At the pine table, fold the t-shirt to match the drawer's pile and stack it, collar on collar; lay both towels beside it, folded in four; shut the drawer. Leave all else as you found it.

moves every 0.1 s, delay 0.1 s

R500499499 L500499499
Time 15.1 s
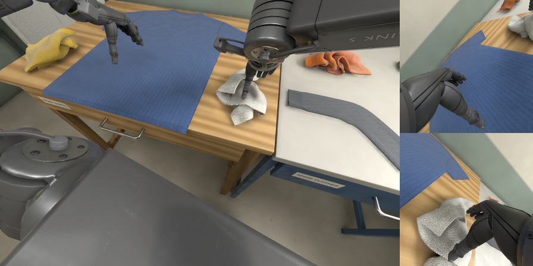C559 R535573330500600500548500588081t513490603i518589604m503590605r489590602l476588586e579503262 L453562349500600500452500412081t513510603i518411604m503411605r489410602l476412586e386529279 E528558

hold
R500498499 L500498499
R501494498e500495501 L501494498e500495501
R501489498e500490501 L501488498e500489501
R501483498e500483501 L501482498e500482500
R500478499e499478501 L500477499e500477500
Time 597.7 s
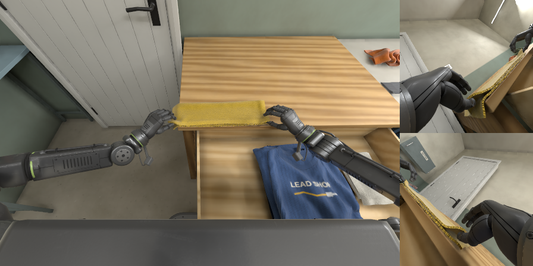C558 R566618337446558561462418543020t512523604i518556605m503556605r489556602l477557592e624581239 L474619334555557561461582458017t513475604i517446605m504446605r489446602l476445591e383578267 E500557

R517493483 L478497487
R517491484 L476496488
R516491485 L477496488
R511493489 L483497491
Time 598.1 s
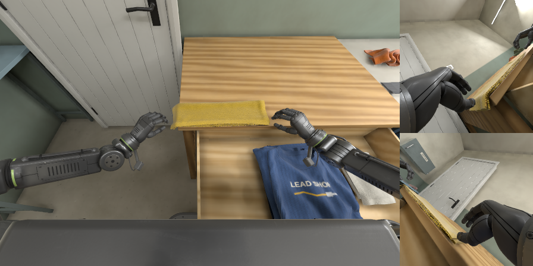C558 R572616332446558561462418543019t513523604i518555605m503556605r489556602l477557592e627574236 L467617330555557561461582458016t513475604i518446605m504446605r489446602l477444591e380574261 E500557

hold
hold
hold
hold
hold
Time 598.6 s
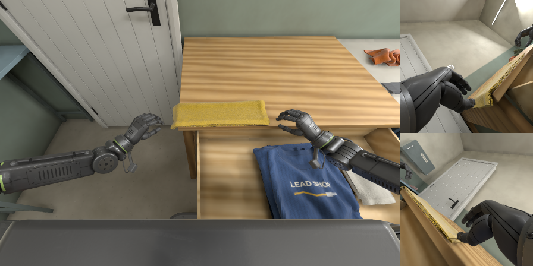C558 R574614330446558561462418543019t513523604i518555605m503556605r489556602l477557592e628569235 L464617328555557561461582458016t513475604i518446605m504446605r489446602l477444591e378572258 E500557

R501498499 L499499499501500500500i500499500
R504490499499499499500 L498499500506501504500t500498500i500500501l500501500
R508481499498497497500 L497499501511501508500t500494499i500502500m500501500
R511474500496496496500 L496499502515502511500t500499500i500501500m499500500
R512471500496496496500 L496499502517502513500t500495499i500503499m500502500
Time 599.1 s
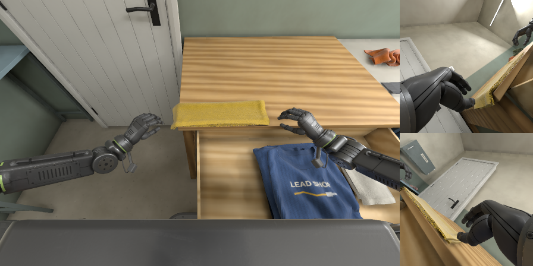C558 R575612330446559560461419544019t513523604i518555605m503556605r489556602l477557592e629565236 L463617329554556563458583462014t513473604i518446606m504446605r489446602l477445591e377572258 E500557

R512470500496497496500 L495498503518502513500t500502500i500501500m500501500
R512470500496497496500 L495498502518502513500
R512470500496497495500 L495498502518502513500t500503501i500499500e500497503
R513470500496496495500 L495499502518502514500
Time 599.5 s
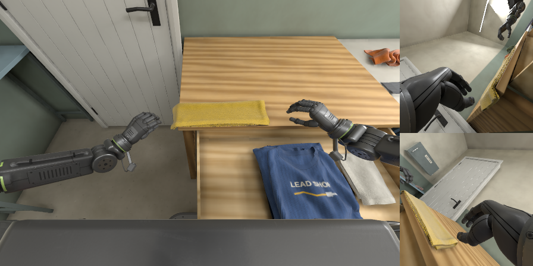C558 R580603330446564555455423546019t513523604i518555605m503556605r489556602l477557592e629545243 L462616330548550573446581480012t513472604i518448605m503448605r489446602l477445591e378572258 E500557

R513470500496496496500 L496499502518502514500
R512472500496496496500 L496499503518502513500
R508480499 L495499503518502513500
R504489499 L495499503518502513500
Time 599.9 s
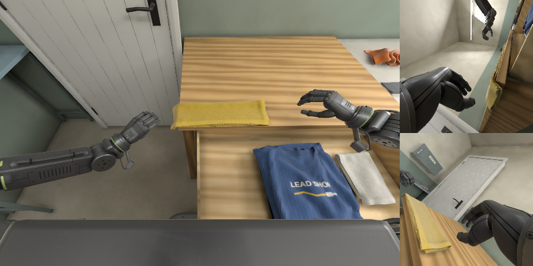C558 R584594330447569549449428547019t513523604i518555605m503556605r489556602l477557592e626530246 L460616331542541581433574497014t513474605i518447605m503448605r489446602l477445591e378571259 E500557

L495499502518502513500
L496500503518503513500
R500499499 L496501503518503513500
L496502504518504513500
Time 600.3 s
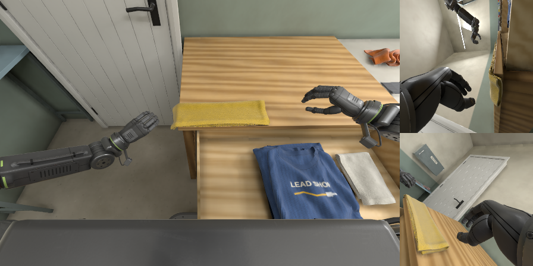C558 R585591330448571548448429548019t513523604i518555605m503556605r489556602l477557592e625526246 L459615333539529587423562514014t513474605i518447605m503448605r489446602l477445591e378571259 E500557

L497502505518504512500
L497503505518504512500
L498503506518505512500
L497503506518505512500
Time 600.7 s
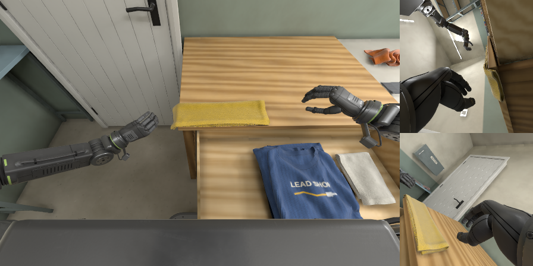C558 R585591330448571548448429548019t513523604i518555605m503556605r489556602l477557592e625526246 L458616334540516590416546529014t513474605i518447605m503448605r489446602l477445591e379572261 E500557

L497503506519505512500
L497503505518505511500
L497503505518505511500e504500510
L497503506518504512500
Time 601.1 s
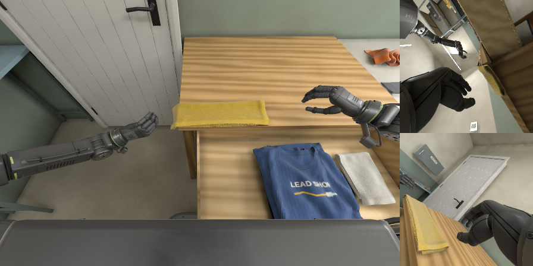C558 R585591330448571548448429547019t513523604i518555605m503556605r489556602l477557592e625526246 L457616337544503590413527542014t513474605i518447605m503448605r489446602l477445591e380573263 E500557

L497503507519504512500
L497503506518505512500
L497503506518505512500
L497504506518505511500
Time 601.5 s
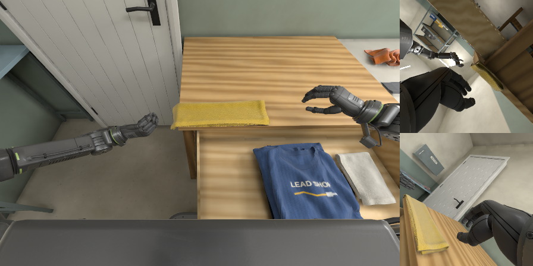C558 R585591330448571548448429548019t513523604i518555605m503556605r489556602l477557592e625526246 L456617339549490587414506550014t513474605i518447605m503448605r489446602l477445591e381573266 E500557

L498505507518506511500
L498505507518507511500
L498506507518508511500
L498506507518508510500
